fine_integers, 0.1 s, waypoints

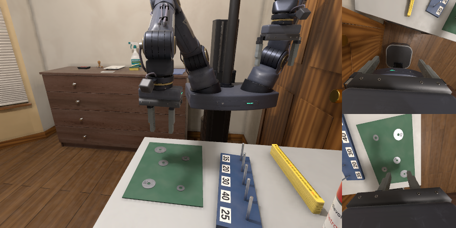R 561 -374 913, -1 0 -100, -25 -97 0, 44. L 377 27 1072, 0 0 -100, 0 -100 0, 110. Camera 1047 -363 1149, -93 3 -37, 3 100 0
56068,-37409,91268,-31142,3993,162,4388,37662,2669,107239,-31402,-10,17,11000

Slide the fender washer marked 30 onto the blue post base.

57811,-37188,85770,-31068,4442,32,4387,37628,2644,107195,-31409,-9,15,11000
